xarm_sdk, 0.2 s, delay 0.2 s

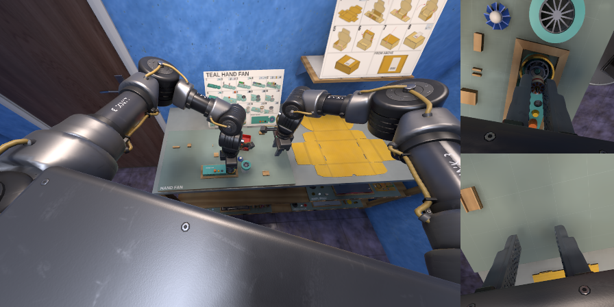R 559 -89 96, 0 0 -100, 95 32 0, 41. L 428 103 77, 0 0 -100, -95 -32 0, 15. Base. Head 15 59. Camera 116 18 721, 50 14 -86, 27 -96 0
right.set_servo_cartesian([559.0, -88.5, 96.2, -179.9, 0.0, 108.7])
right.set_gripper_position(315)
left.set_servo_cartesian([428.3, 102.6, 76.7, -179.9, 0.0, -71.3])
left.set_gripper_position(114)
base.move(0.0, 0.0, 0.0)
head.move(15.5, 58.9)

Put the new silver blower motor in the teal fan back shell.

right.set_servo_cartesian([559.0, -88.6, 96.1, -179.9, 0.0, 108.7])
left.set_servo_cartesian([428.2, 102.8, 48.7, -179.9, 0.1, -71.3])
left.set_gripper_position(83)
